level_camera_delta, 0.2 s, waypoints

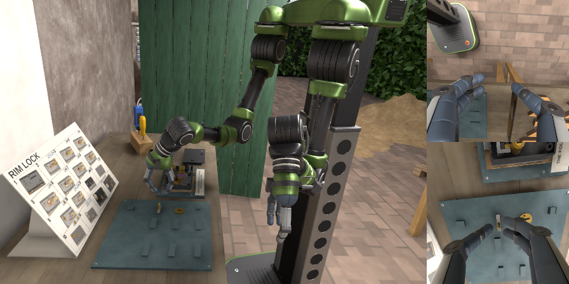R -159 539 874, 0 100 0, 100 0 2, 15, tips 0 -17 146, 12 16 147, -12 15 147. L 180 435 556, 0 100 1, -2 1 -100, 45, tips 0 32 145, 12 -31 146, -12 -30 147. Base. Camera 616, 2 37 93, 100 -6 0

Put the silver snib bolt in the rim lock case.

R498506473499501501501t500500500i500500500m500500500 L500500500500500500501t500500500i500500500m500500500 B500500500
